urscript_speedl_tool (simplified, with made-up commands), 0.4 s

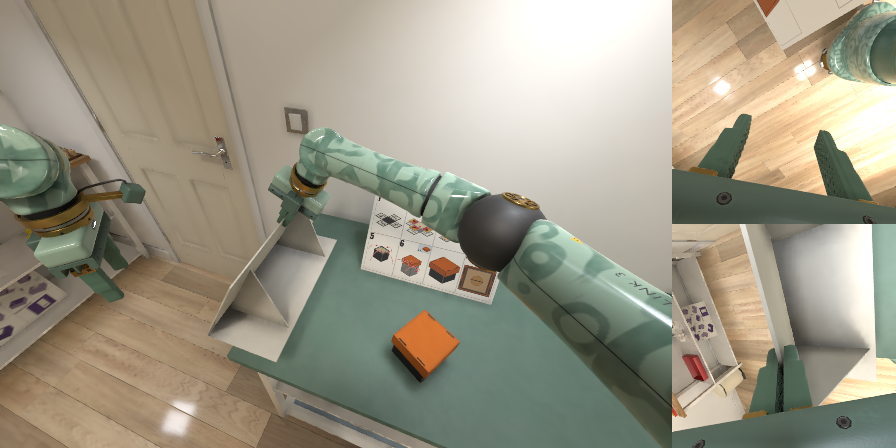R -117 389 457, -46 87 17, 82 49 -29, 3. L -363 356 270, 1 100 -1, 44 -1 -90, 60. Base. Camera 1537, 0 66 75, 100 0 0

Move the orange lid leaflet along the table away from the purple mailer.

right: speedl(in_tool([0.001, -0.014, -0.025, 0.00, 0.00, 0.00]), a=5)
right: rq_move(254)
left: speedl(in_tool([0.000, 0.000, 0.000, 0.00, 0.00, 0.00]), a=5)
left: rq_move(115)
set_base([0.000, 0.000, 0.000])
